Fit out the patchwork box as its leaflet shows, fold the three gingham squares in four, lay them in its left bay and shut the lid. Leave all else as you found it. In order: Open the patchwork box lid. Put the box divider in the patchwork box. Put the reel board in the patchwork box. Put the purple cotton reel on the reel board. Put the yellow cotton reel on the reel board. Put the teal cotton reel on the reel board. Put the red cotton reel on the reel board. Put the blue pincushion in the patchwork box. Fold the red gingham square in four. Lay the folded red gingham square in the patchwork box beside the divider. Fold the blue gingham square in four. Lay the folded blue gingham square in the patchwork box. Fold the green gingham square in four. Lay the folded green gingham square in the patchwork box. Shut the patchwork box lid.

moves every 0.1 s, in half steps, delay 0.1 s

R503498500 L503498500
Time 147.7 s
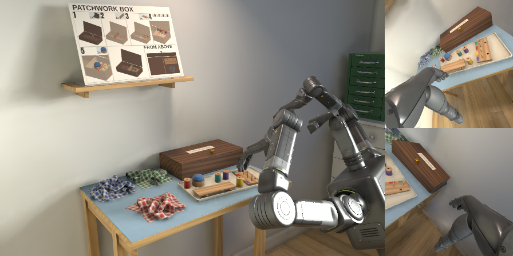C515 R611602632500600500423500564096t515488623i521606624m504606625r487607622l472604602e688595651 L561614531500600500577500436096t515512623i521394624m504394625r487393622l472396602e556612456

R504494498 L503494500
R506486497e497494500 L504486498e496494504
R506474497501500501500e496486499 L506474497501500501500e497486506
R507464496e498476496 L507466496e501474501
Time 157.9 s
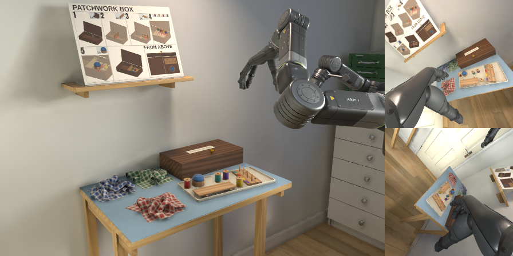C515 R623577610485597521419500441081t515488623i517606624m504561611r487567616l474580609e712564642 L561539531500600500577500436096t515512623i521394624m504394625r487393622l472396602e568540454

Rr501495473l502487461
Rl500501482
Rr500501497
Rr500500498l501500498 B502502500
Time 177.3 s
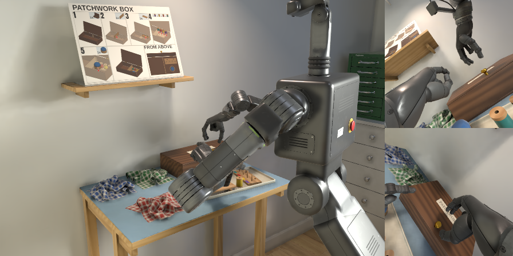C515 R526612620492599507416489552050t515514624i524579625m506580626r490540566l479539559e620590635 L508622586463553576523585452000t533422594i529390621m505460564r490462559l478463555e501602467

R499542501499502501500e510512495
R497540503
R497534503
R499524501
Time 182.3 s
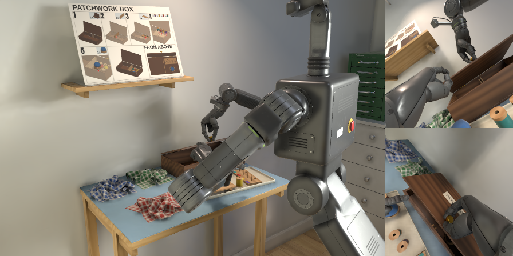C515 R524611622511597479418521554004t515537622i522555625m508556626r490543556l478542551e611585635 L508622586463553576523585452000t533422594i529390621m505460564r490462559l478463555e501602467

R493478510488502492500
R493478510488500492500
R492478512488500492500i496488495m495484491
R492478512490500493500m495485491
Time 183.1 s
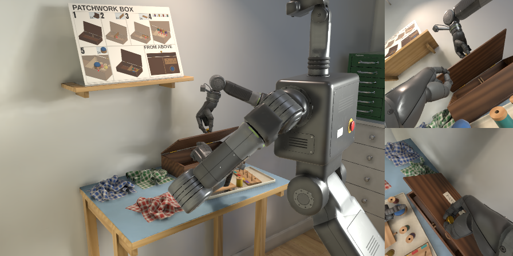C515 R520603626524589460423542547003t514537622i523554625m506556626r490543556l478542551e602578634 L508622586463553576523585452000t533422594i529390621m505460564r490462559l478463555e501602467

R495484511494500495500
R496486510496502496500
R497490506496502496500
R499492504
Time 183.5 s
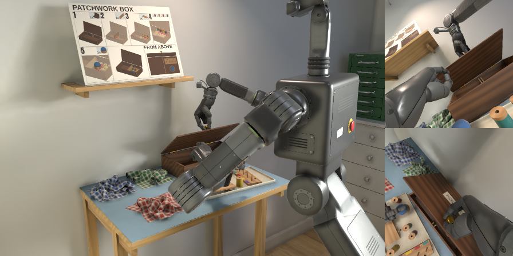C515 R519600628528585455425549545004t514537622i523554625m506556626r490543556l478542551e597575633 L508622586463553576523585452000t533422594i529390621m505460564r490462559l478463555e501602467

R500494503500500500500
hold
hold
Rt505516494i498487494m499483490 L497498506
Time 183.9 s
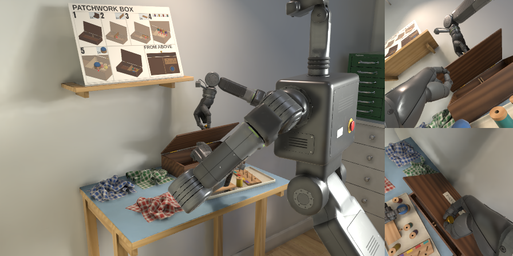C515 R519600629529584454426550544004t514537622i523554625m506556626r490543556l478542551e596574633 L508622586463553576523585452000t533422594i529390621m505460564r490462559l478463555e501602467

L492496512
L487494520
L484494526e492494523
Ri497490495 L481494529e491494527
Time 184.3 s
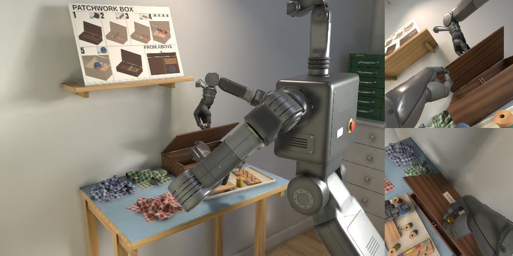C515 R519600629529584454426550544003t514537622i524553624m506556626r490543556l478542551e596574633 L506622589463553576523585452000t533422594i529390621m505460564r490462559l478463555e501602468

L480494528
L480494530
L480492530
L481494529
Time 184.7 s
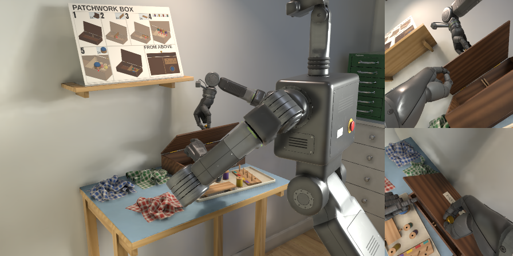C515 R519600629529584455425550544003t514537622i523553624m505556626r490543556l478542551e596574633 L501621596463553576523585452000t533422594i529390621m505460564r490462559l478463555e499601473

L483494527
L485494522
L489496515
Rt506516495i498489495m499482489
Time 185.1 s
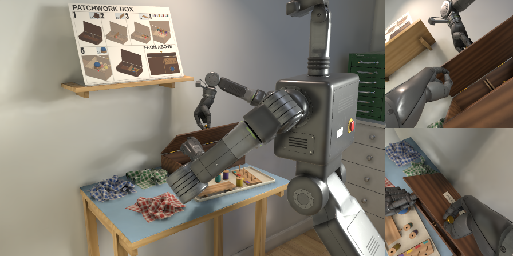C515 R519600629529584455425550544003t514537622i523553624m505556626r490543556l478542551e596574633 L497620601463553576523585452000t533422594i529390621m505460564r490462559l478463555e499601478

hold
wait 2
Rt504512496i498492497m497486491
Rt501504499i499497499m498495498
Rt500499500i500501500m500501500
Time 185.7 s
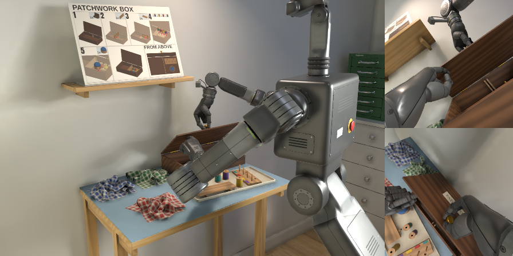C515 R519600629529584455425550545003t515536622i524553624m509556625r490543556l478542551e596574633 L497620602463553576523585452000t533422594i529390621m505460564r490462559l478463555e499601479

R501498499m500501500
Rt500498500i500502499m501501499
Rt500497500m500501499
R501498499t500493501i500507500m500506499r500499501l500499501
Rt500484502i500516501m500515499r500500503
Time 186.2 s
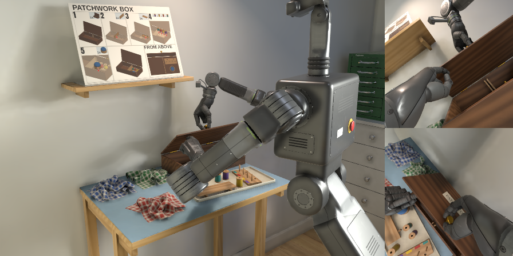C515 R519600629529584455425549545008t515535622i525556624m509559626r490543556l478542551e596574633 L497620602463553576523585452000t533422594i529390621m505460564r490462559l478463555e499601479

Rt501476502i499522501m498520499r500498506l501498505
Rt501480501i499515501m497514500r500499503l501499504
Rt500493500i499506500m498505500r500497504l501498504
Rt500503500m499499500r500498504l501499503 Li500498500
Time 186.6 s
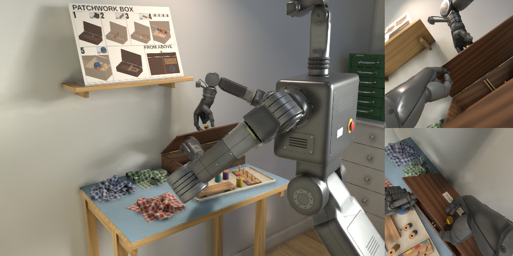C515 R519600629529584455425549545052t515511624i524577625m507579625r490541561l479540555e596574633 L497621602463553576523585452000t533422594i529391622m505460564r490462559l478463555e499601479

Rt500506500
Rl500500502 Li500498499
Rr500501501 Li500497499
Rr500501501l500500501
Rl500500501 Li500497499
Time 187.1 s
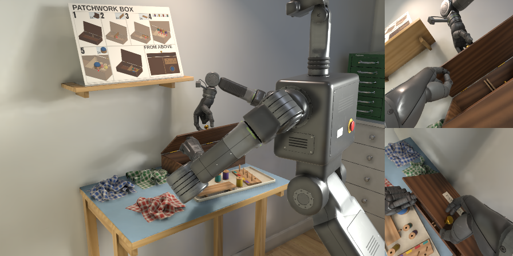C515 R519600629529584455425549545045t515517624i524576625m506577625r490539565l479539558e596574633 L497621602463553576523585452000t533422594i529391622m505460564r490462559l478463555e499601479

Li500497498
R499492504 Li501496498
R495484509 Li500497498
R489474515
R488464519
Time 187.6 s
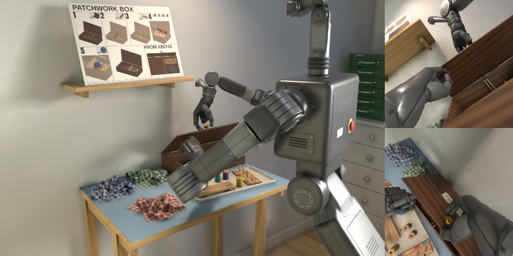C515 R518599630529584455426549545045t515517624i524576625m506577625r490540566l479539559e596573633 L497621602463553576523585452000t533422594i529390621m505460564r490462559l478463555e499601479

R499460510509500503500 Li500499500
R516458498519498506500e520482516
R536458487524498509500
R550456484523498511500
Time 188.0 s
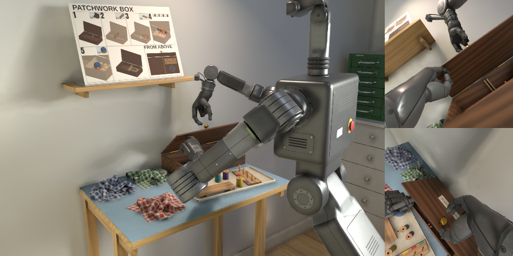C515 R517591633527588460424545547045t515517624i524576625m506577625r490540566l479539559e595568634 L497620602463553576523585452000t533422594i529390621m505460564r490462559l478463555e499601479

R560462480524498509500e560488529
R564466475524498509500e568470533
R564474470523496508500e566468529
R560484466523496508500e557482521
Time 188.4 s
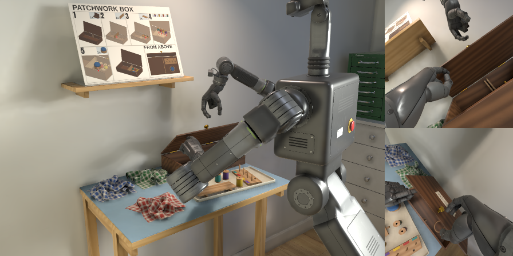C515 R529584629521595478421530553045t515517624i524576625m506577625r490540566l479539559e608565640 L497620602463553576523585452000t533422594i529390621m505460564r490462559l478463555e499601479

R553490461519498509500
R548496457513500512500
R548498455510500515500
R548498452510500515500
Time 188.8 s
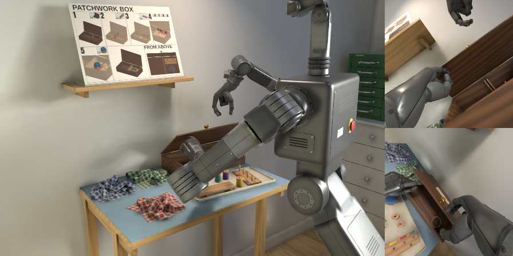C515 R539582623515598491418517555045t515517624i524576625m506577625r490540566l479539559e618563644 L497620602463553576523585452000t533422594i529390621m505460564r490462559l478463555e499601479

R542498452509500514500e533494506 Li501498499
R535498456507500512500e527482506
R527496468506500508500e520484505
R518498478
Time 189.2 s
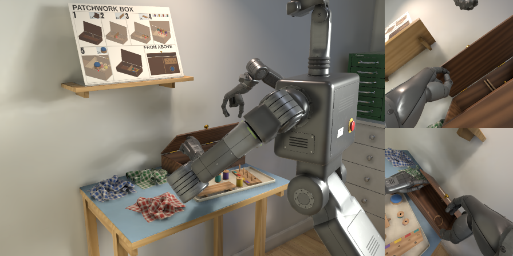C515 R548582613502600499417502556045t515517624i524576625m506577625r490540566l479539559e625563645 L497620602463553576523585452000t533422594i529390621m505460564r490462559l478463555e499601479

R508498488501500501500 Li500498500
L500498500
hold
Li500498499
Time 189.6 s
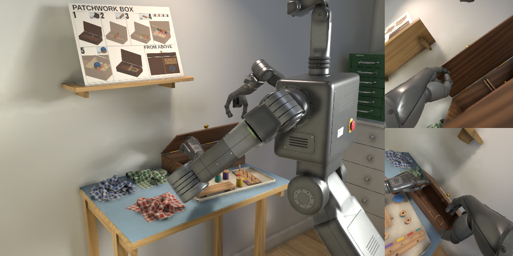C515 R551582611500600500417500556045t515517624i524576625m506577625r490540566l479539559e626562645 L497620602463553576523585452000t533422594i529390622m505460564r490462559l478463555e499601479

Li500497499
L500496500
L499492501i500498499
L497486506i500500499
L495482509e490490510
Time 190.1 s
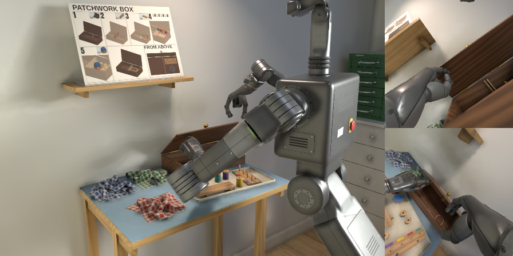C515 R551582611500600500417500556045t515517624i524576625m506577625r490540566l479539559e626562645 L497620602463553576523585452000t533422594i529389621m505460564r490462559l478463555e499600479

L492480512i500498499e489488512
L489478515e491488513
L486476517
L486476517
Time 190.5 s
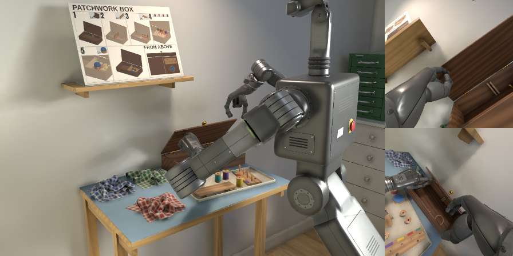C515 R550582611500600500417500556045t515517624i524576625m506577625r490540566l479539559e626562645 L495616605463553576523585452000t533422594i529390621m505460564r490462559l478463555e497598481

L488476519
L488478519
L485480519
L485480519
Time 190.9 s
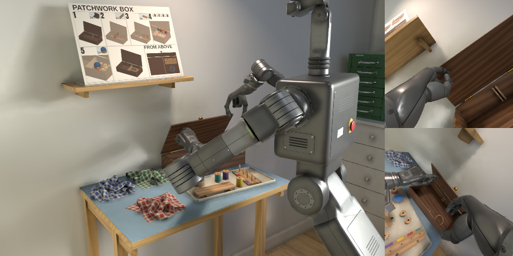C515 R550582611500600500417500556045t515517624i524576625m506577625r490540566l479539559e626562645 L492612608463553576523585452000t533422594i529390621m505460564r490462559l478463555e496596485

L484482520
L485482522
L485484522e494486521
L485484522
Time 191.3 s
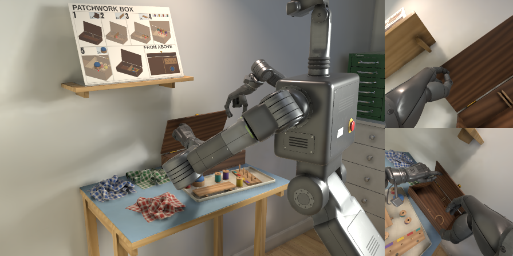C515 R550582611500600500417500556045t515517624i524576625m506577625r490540566l479539559e626562645 L489609613463553576523585452000t533422594i529390621m505460564r490462559l478463555e495595489

L484486523
L485488522
L484490520
L484490520
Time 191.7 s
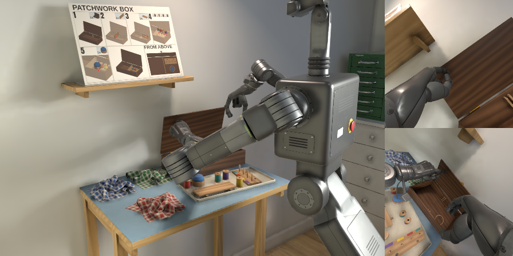C515 R550582611500600500417500556045t515517624i524576625m506577625r490540566l479539559e626562645 L485606619463553576523585452000t533422594i529389621m505460564r490462559l478463555e495593493

L485492519i501500500
L489494515
L493494510i500501500
L496496507
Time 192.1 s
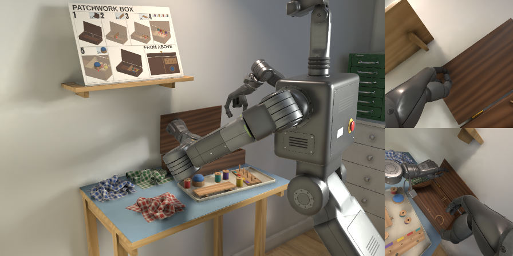C515 R550582611500600500417500556045t515517624i524576625m506577625r490540566l479539559e626562645 L482605623463553576523585452000t533422594i529389621m505460564r490462559l478463555e495592497

L497496503
L497498503
L497496503
L496498504
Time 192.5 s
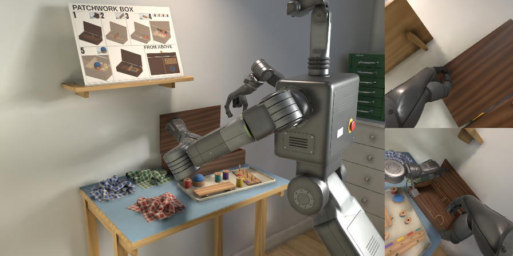C515 R551582611500600500417500556045t515517624i524576625m506577625r490540566l479539559e626562645 L481605625463553576523585452000t533422594i529390621m505460564r490462559l478463555e495592498

L495496506e497492509
L495498506
L497496503
L497498503i500500501
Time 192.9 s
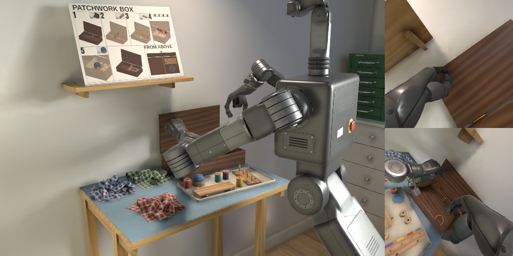C515 R551582611500600500417500556045t515517624i524576625m506577625r490540566l479539559e626562645 L480604626463553576522585452000t533422594i529390621m505460564r490462559l478463555e495591500

hold
hold
hold
L497500500i500498499
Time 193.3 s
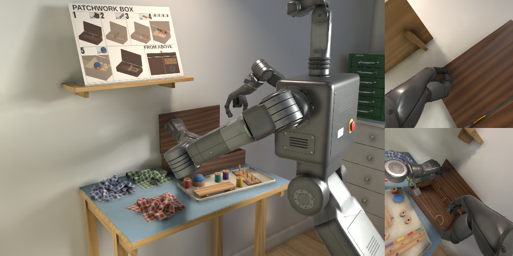C515 R551582610500600500417500556045t515517624i524576625m506577625r490540566l479539559e626562645 L480604626463552577522585453000t533422594i529392622m505460564r490462559l478463555e495591500

L499500499
L501500496
L504500493i499498499
L505498491
L507498490
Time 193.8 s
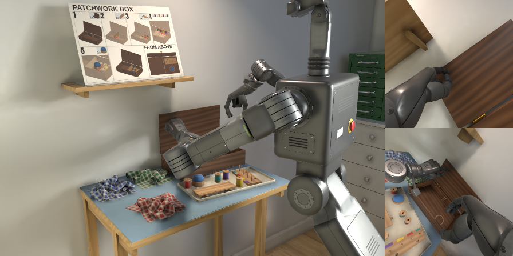C515 R550582611500600500417500556045t515517624i524576625m506577625r490540566l479539559e626562645 L480604626463553576523585453000t533422594i529390621m505460564r490462559l478463555e495591499

L505498491i500501500
L504498493
hold
hold
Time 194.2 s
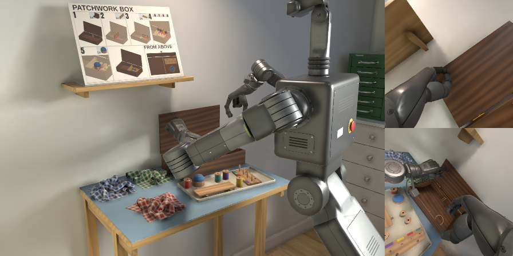C515 R551582611500600500417500556045t515517624i524576625m506577625r490540566l479539559e626562645 L481604624463553576523585452000t533422594i528391621m505460564r490462559l478463555e495591498

hold
L504498490499500499500
L509496481494500497500
L516496468489500495500
L523496455483500492500
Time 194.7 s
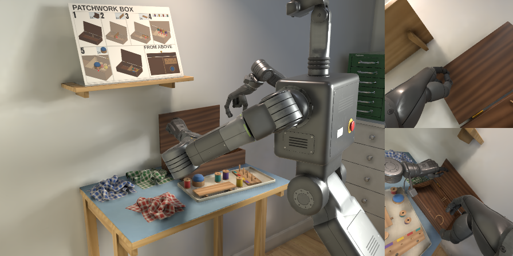C515 R550582611500600500417500556045t515517624i524576625m506577625r490540566l479539559e626562645 L482604622463556575524583450000t533422594i528391621m505460564r490462559l478463555e494590497

L528498441477500489500e469454460
L533498432474500487500e468444459
L536502429473500485500
L537506428471500487500
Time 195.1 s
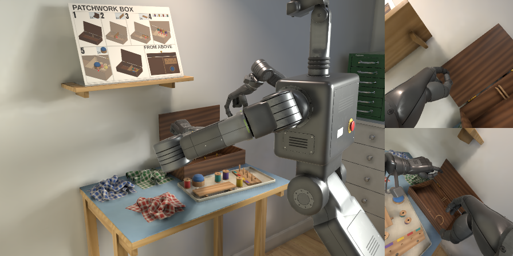C515 R550582611500600500417500556045t515517624i524576625m506577625r490540566l479539559e626562645 L488605611468568566530573439000t533422594i528391621m505460564r490462559l478463555e488582489

L537508428470500485500
L537508431470500485500e483454471
L537512431471500487500e486458474
L537516434471500487500e491468475
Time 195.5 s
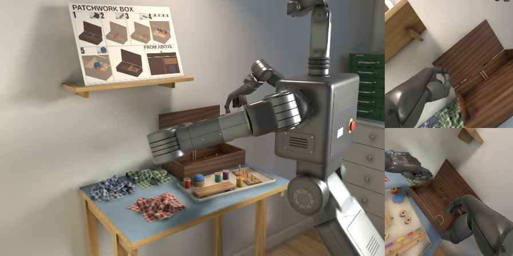C515 R550582611500600500417500556045t515517624i524576625m506577625r490540566l479539559e626562645 L496607596476583550537555425000t533422594i528391621m505460564r490462559l478463555e485573481

L537522434471498484500e495476479
L537528434471498484500e497480483
L537534434471498487500e497486483
L536538435471498487500e498494484
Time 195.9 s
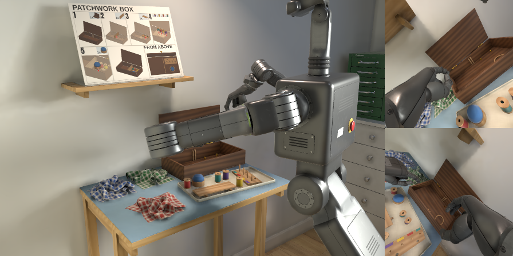C515 R550582611500600500417500556045t515517624i524576625m506577625r490540566l479539559e626562645 L505614579486595529543532416000t533422594i528391621m505460564r490462559l478463555e483568476

L536542435471498487500e500498489
L538546437471498487500e501502493
L534544444476498488500e501502493
L527538454480500489500
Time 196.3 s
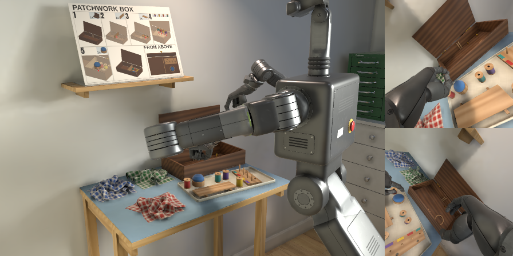C515 R550582611500600500417500556045t515517624i524576625m506577625r490540566l479539559e626562645 L513623565495599509546511412000t533422594i528391621m505460564r490462559l478463555e483567473

L519526468486500492500
L512514481491500495500
L507506490
L503502497
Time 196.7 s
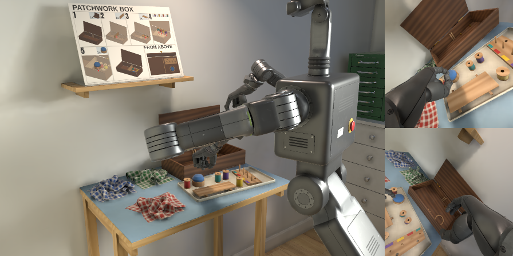C515 R550582611500600500417500556045t515517624i524576625m506577625r490540566l479539559e626562645 L517629559500600500547500411000t533422594i528391621m505460564r490462559l478463555e484568472

hold
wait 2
Lt499507508i500500501m500501504
Lt497526523i498502502m500501522r500500501
L501498499t491563532i496504503m500474553r500500502l500500501
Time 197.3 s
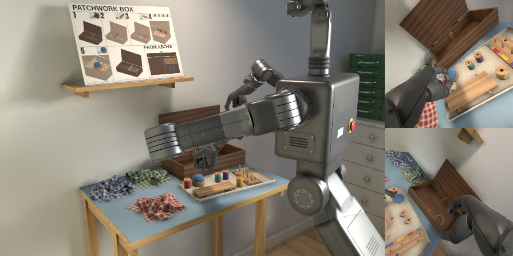C515 R550582611500600500417500556045t515517624i524576625m506577625r490540566l479539559e626562645 L517629559500600500547500411000t533425598i528390622m505460567r490462559l478463555e484568472

Lt486570523i496504502m501441555r500499505l501500502
Lt486563507m501442536l501499504
Lt490533497
Lt495519496m501482500
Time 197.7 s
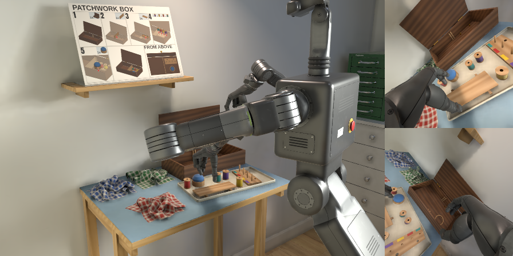C515 R550582611500600500417500556045t515517624i524576625m506577625r490540566l479539559e626562645 L517629559500600500546500411075t520494627i524394624m506413626r490462563l479462557e484568472

Lm500489499r500499501
Lr500499501l500499501
Lt499492501i500509501m500506499r500499502
L500502500t500489501i500514501m500512500
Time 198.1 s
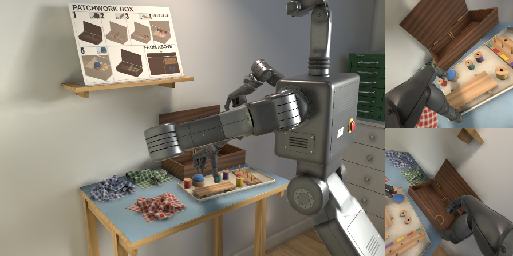C515 R550582611500600500417500556045t515517624i524576625m506577625r490540566l479539559e626562645 L517629559500600500546500411096t515512623i524395624m506394625r490461564l478461559e484568472

L500506500t500486501i500515501m500513500
L501510499t500488500i500511500m500512500
L501514499t500495500i500505500m500505500
L501516501t500495500i500503500m500505500
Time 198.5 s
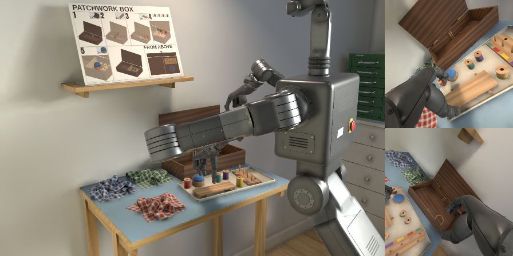C515 R550582611500600500417500556045t515517624i524576625m506577625r490540566l479539559e626562645 L517631559500600500547500411069t515496624i524412625m506410625r490460566l478461560e484569472

L501516501t500493500i500503500
L500516500t500499500i500501500m500501500
L500516500t499500500m500501500
L500516500t500502500i500499500
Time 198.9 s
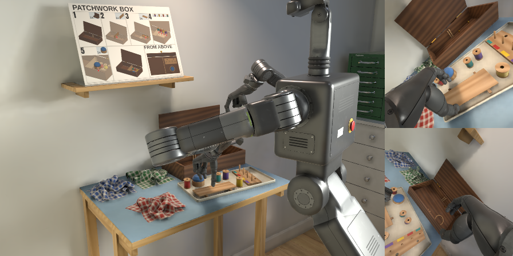C515 R550582611500600500417500556045t515517624i524576625m506577625r490540566l479539559e626562645 L517635559500600500546500411063t515491624i524415625m506413625r490460566l478461560e485571472

L500516500
L500514500
L500512500
L500508500
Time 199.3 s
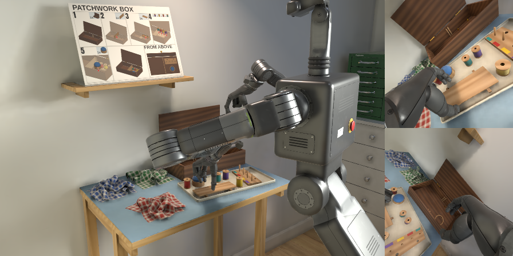C515 R550582611500600500417500556045t515517624i524576625m506577625r490540566l479539559e626562645 L517638559500600500546500411064t515493625i524414625m506413625r490460566l478461560e485573472

L500506500
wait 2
L501498499
hold
L501500499
L501502499
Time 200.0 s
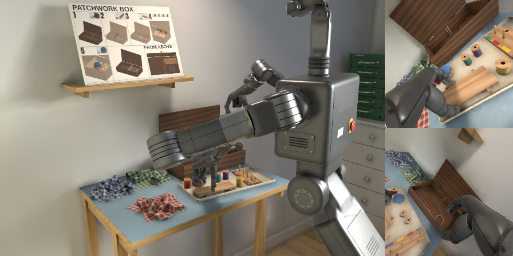C515 R550582611500600500417500556045t515517624i524576625m506577625r490540566l479539559e626562645 L516640560500600500546500411064t515493625i524414625m506414625r490460566l478461560e485574472

L501506499
L501508501
L501510501
L503512500
